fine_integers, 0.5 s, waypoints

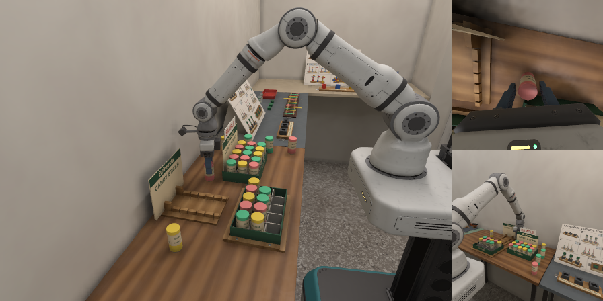R 664 -51 57, 0 0 -100, 15 -99 0, 50. Base. Camera 441 801 569, 16 -88 -45, -99 -16 -4
66421,-5054,5662,31301,2436,17,4957,0,0,0

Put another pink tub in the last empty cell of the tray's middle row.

66451,-5054,5807,31302,2436,16,2957,19,2,-2
